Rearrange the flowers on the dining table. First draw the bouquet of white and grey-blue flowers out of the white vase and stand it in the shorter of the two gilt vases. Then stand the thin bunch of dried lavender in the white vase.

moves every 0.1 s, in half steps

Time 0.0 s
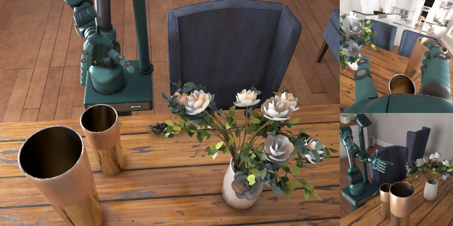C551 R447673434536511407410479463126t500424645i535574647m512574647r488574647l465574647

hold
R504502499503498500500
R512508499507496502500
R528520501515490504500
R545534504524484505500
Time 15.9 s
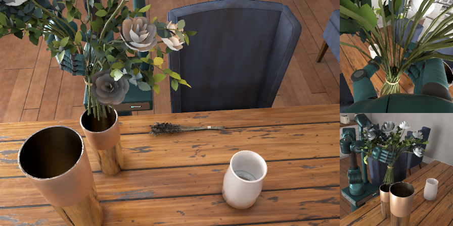C551 R440645416571530437437488423048t500457644i535531646m512525646r488521646l465521646

R490530503502498499500
R490542503502496499500
R492550503
R495556504499494498500
R496562505499494498500
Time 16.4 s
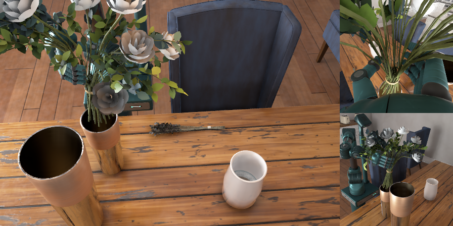C551 R438656417573530439439489422048t500457644i535531646m512525646r488521646l465521646

R497568502499494498500
R498574504499492498500
R497580502500492500500
R497586502502492499500
R498588504500492497500
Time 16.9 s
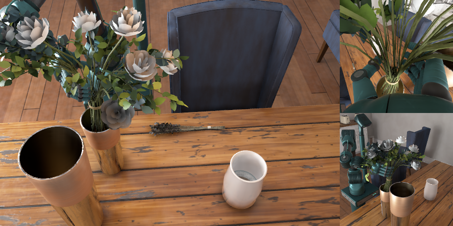C551 R437675417577529443444488418048t500457644i535531646m512525646r488521646l465521646

R498588504500492497500m500489497
R498584504499492498500
R497582502500492500500
R497572502500494500500
R498564504499494498500
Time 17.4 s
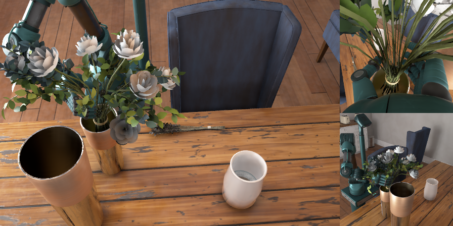C551 R437696418581528448449488415048t500457644i535531646m512525646r488521646l465521646

R498550504
R497538502502496499500
R500522503502498499500
R498512501
R498506501
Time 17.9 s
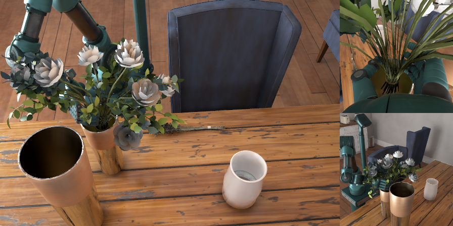C551 R437705419582527450451488414048t500457644i535530646m512525646r488521646l465521646

hold
hold
hold
R501500502t500518498i500494499m500494499r500491498l500489497
Rt500501500i500499500m500499500r500499500l500499500
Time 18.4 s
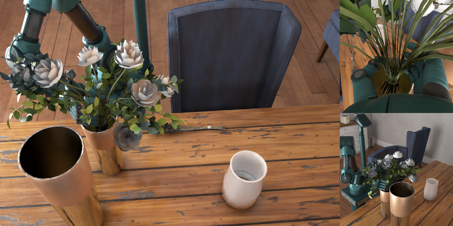C551 R436705419582527450451488414048t500456644i535530646m512525646r488521646l465521646

Rt500499500i500501500m500501500r500501500l500501500
R500498500
Rt500501500i500502500m500502500r500501500l500501500
Rt500501500r500501500l500501500
Rt500498500i500505500m500505500r500505500l500504500
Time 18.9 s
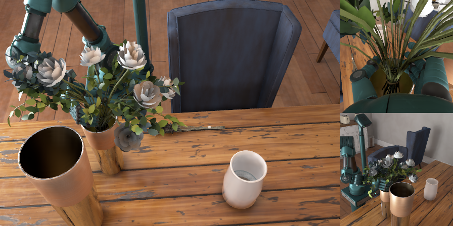C551 R437705419582527450451488414054t500453644i535533646m512527646r488523646l465523647

Ri500508500m500510500r500510500l500509499
Rt500498500i500508500m500514500r500514500l500511499
Ri500505500m500514500r500513500l500511500
Rt500497500i500506500m500508500r500511500l500512500
Rm500503500
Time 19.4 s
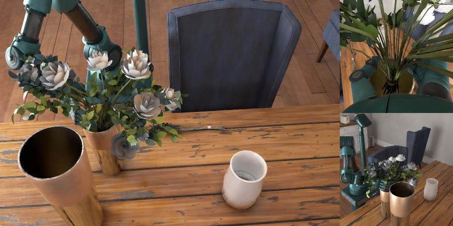C551 R437705419582527450451489414073t500449644i535543646m512542646r488538646l465537646

Rt500494500i500507500m500503500r500506500l500508500
hold
Rt500493500i500507499m500505500r500506500l500506500
Rt500497500
Rt500497500i500505500m500504500r500505500l500505500
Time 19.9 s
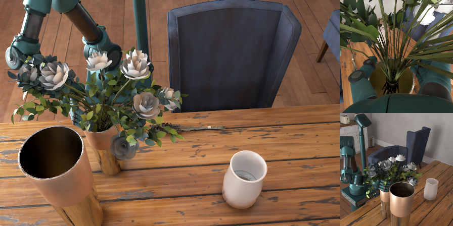C551 R436705419582527450451489414085t500443644i535551646m512547646r488546646l465546646

Rt500498500i500505500m500504500r500505500l500505500
Rt500499500
Ri500502500r500502500
R497500500m500502500r500501500
R494502499500502500500t500501500i500499500
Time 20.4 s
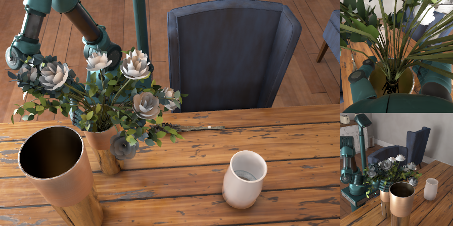C551 R436705419582527450451489414089t500443644i535556646m512550646r488551646l465551646

R488504501498506497500t500499500i500500501m500503500r500502500l500502500
R482508503496512495500t500500501
R474510505497516492500t500498500m500503500r500504500l500504500
R466512508500520490500t500499500
R462514513503518488500t500498500i500501500m500503500r500504500l500504500
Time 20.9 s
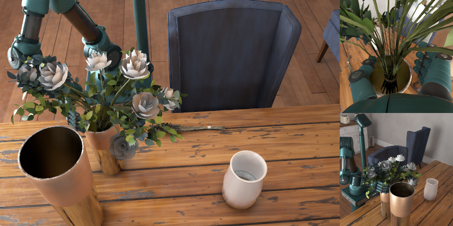C551 R431707420578521441441490420093t500442644i535556647m512554646r488554646l465554646

R463516517506516488500t500499500m500503500r500503500l500503500
R467516522509512488500t500499500i500502500m500503500r500503500
R469512528513508490500t500497500i500503500m500504500r500504500l500504500
R470508537515502494500t500498500m500503500r500502500l500502500
R468504544514496499500t500495500i500505500m500505500r500505500l500505500
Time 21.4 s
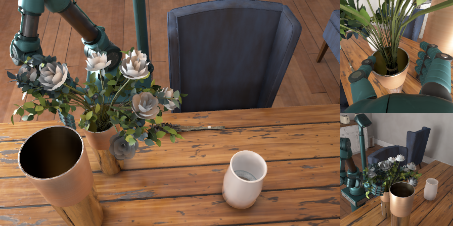C551 R422710426574520435434502425100t500440645i535558647m512558646r488558647l465558647

R461500549514494505500t500498500i500502500m500502500r500502500l500502500
R454494552514492512500t500495500i500504500m500504500r500504500l500505500
R449490552515494517500t500498500i500501500m500501500r500501500l500501500
R448494548515498524500t500495500i500504500m500504500r500504500l500504500
R450506540516504528500t500498500i500502500m500502500r500502500l500501500
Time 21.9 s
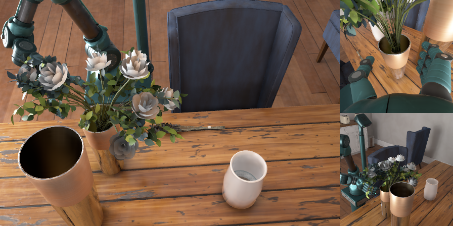C551 R411709438573535441436505423108t500436644i535562647m512562647r488562647l465562647

R454524529517508533500t500495500i500505500m500505500r500505500l500505500
R455540520519514539500t500493500i500507500m500507500r500507500l500507500
R456554515520516540500t500490500i500508500m500506501r500510500l500510500
R458554511520518540500i500507500m500507500r500507500
R458550511517516537500
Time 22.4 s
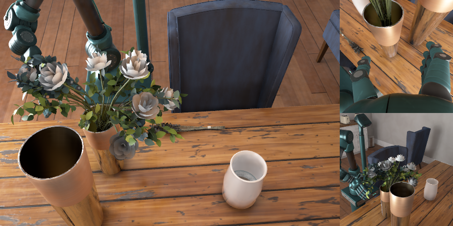C551 R399720444552563442428495431126t500426644i535573647m512572647r488574647l465574647

R466536511514514532500i500501500
R473524507509510523500
R485512503
R494504502502502506500
hold
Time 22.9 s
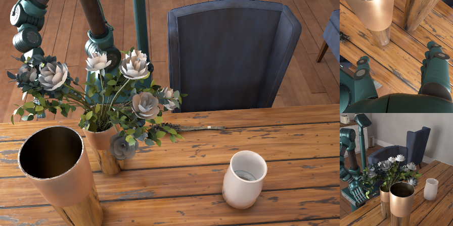C551 R393726445536574444425488436126t500424644i535574647m512574647r488574647l465574647

R500500500
hold
hold
Ri500505498l500505498
Ri500514493l500514493
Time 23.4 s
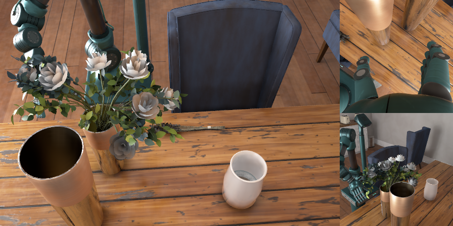C551 R393726445536575444425488436126t500424644i535575647m512574647r488574647l465575646

Ri500523486l500514493
Ri500518489l500521486
Ri500513491l500518487
Ri500509493l500512491
Ri500507495l500506495
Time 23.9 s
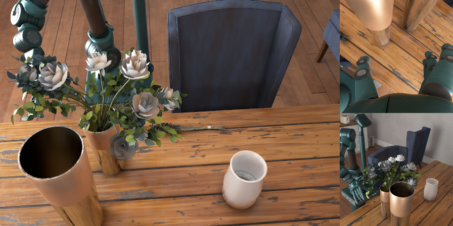C551 R393726445536575444425488436126t500424644i535598633m512574647r488574647l465600631

hold
Rl500502499
R504504499504498505500
R508508497506496511500t500502500m500498500r500498500
R515516497508490521500t500503501m500497501r500497501l500499501
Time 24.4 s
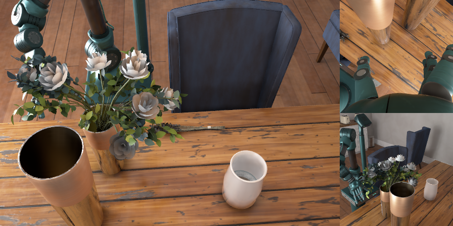C551 R394727445534577446426486434126t500425645i535603629m512574647r488574647l465603629

R519522499510486530500t500510504i500497503m500492503r500491503l500496503
R525526504514482539500t500502500i500500499m500498500r500498500l500499500
R530526510518478544500t500503499m500497499r500497499l500501499
R533522521520474545500i500501499
R532518533521472542500t500502498m500497499r500497499
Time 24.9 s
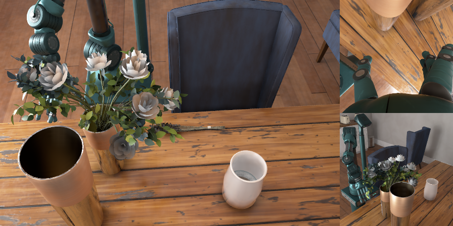C551 R400733447515591460445475421119t500430645i535599632m512568647r488568647l465602629

R534508549521468539500t500502499m500496500r500496500
R538498569522466536500t500504500m500494500r500495500
R544484587524466532500t500507500r500496500
R548474599523468525500t500510500m500495500r500495500
R558464602519468516500t500509500m500493500r500493500
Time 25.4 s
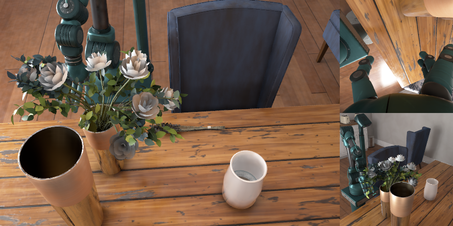C551 R409732465496598479476479405106t500437645i535601631m512561647r488561647l465603629

R567460600516470508500t500508500m500495500r500491500
R575464584510474500500t500506500m500493500r500489500
R582470567506476495500t500506500r500496500
R592482544502478493500t500506499m500493500r500496500
R598496522500480490500t500507499m500496500r500496500
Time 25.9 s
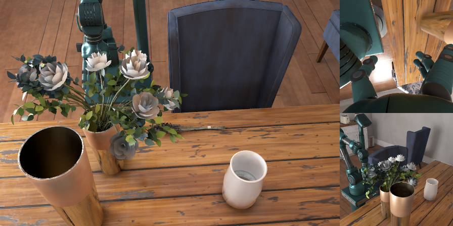C551 R428724484498599484499484401088t500445645i535601631m512552647r488551647l465603629

R608512502502482489500t500508499m500494500r500493500
R618528488503486488500t500508500r500496500
R625544477504488489500t500508500m500493500r500496500
R624558473504492492500t500508500m500495500r500496500
R622570470505496494500t500507500m500495500r500496500
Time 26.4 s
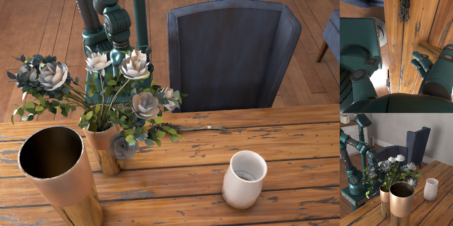C551 R456731481506599486510485402071t500454645i535601631m512544647r488544647l465603629

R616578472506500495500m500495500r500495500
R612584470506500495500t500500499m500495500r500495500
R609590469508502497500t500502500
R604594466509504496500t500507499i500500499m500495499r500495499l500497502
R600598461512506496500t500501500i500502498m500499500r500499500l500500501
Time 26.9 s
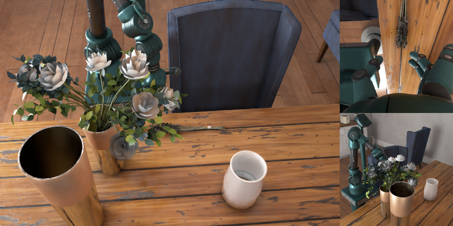C551 R483752474507599492509491401061t500459644i535600631m512538647r488538647l465602629

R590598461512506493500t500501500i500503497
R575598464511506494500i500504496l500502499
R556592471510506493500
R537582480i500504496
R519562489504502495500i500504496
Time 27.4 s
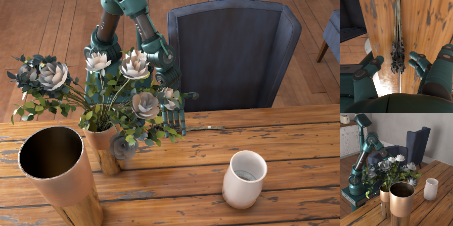C551 R500774467509600500505500400060t500460644i535599632m512538647r488538647l465603629

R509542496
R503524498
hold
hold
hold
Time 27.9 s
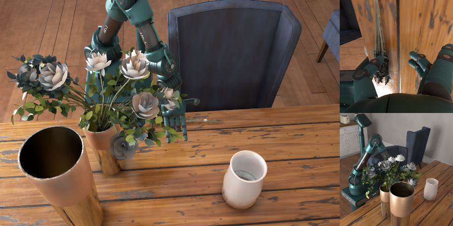C551 R501780466511599501505500400060t500460644i535599632m512538647r488538647l465603629

R499500506500502500500
R497500512
R495500524500504500500
R492502533500506500500
R490504540500508500500
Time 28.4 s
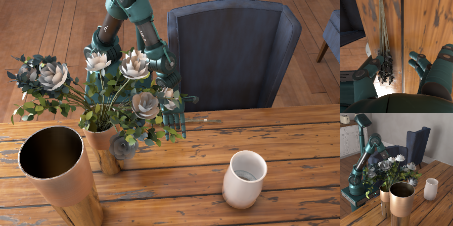C551 R500780470511599500502500400060t500460644i535599632m512538647r488538647l465603629

R489508543500508500500i500503497
R490516537501508502500t500501500i500504496m500499500r500499500
R493524528t500502500i500503497m500498500r500498500
R496528515i500503497
R498530507t500506499i500501499m500495499r500495499l500497502
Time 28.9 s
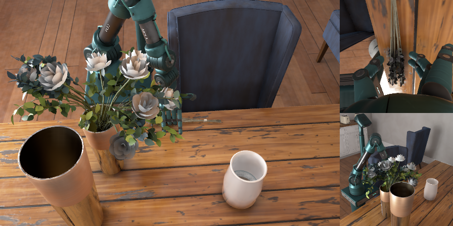C551 R498785478510599500497500400058t500461644i535599633m512537647r488537647l465603629

R498528501t500501500i500504497m500499500r500499500l500499500
R498520501t500504500i500504497m500497500r500497500l500499500
R500512500499502498500t500500501m500501500r500501500l500502498
R500506500i500502498
R500504500t500499500m500501500r500501500l500501500
